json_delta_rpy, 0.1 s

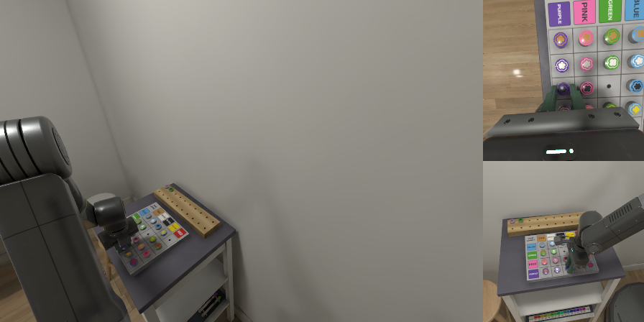R 557 -140 36, 26 1 -97, 1 -100 -1, 25. Camera -108 -68 685, 58 -65 -49, -75 -67 0

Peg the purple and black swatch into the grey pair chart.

{"arm": {"position": {"x": 0.0, "y": 0.1, "z": 0.0}, "grip": 0.36}}
